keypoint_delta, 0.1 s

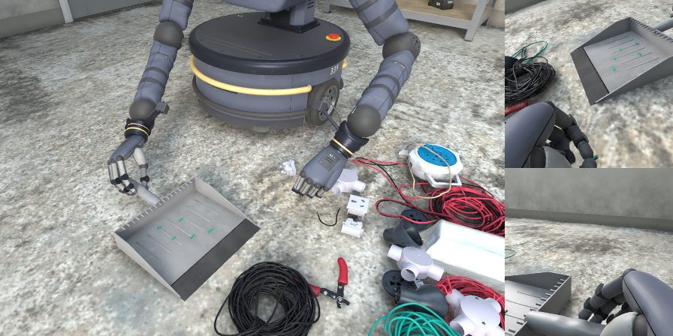R -278 575 656, 34 73 -59, -58 -33 -74, 18, tips 15 29 125, 21 64 126, 4 61 125, -12 58 122, -28 60 109. L 119 577 654, -30 93 21, 60 1 80, 0, tips 18 -38 106, 19 -52 107, 6 -44 68, -10 -41 60, -22 -40 55. Camera 628, 0 62 79, 100 -1 0

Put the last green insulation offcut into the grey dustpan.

R500500500491496489508505511t500516495i500489497m500496498r500497498l500500500 L464483484493497507491496508t500498499i500502499m500500500r500500500l501499499
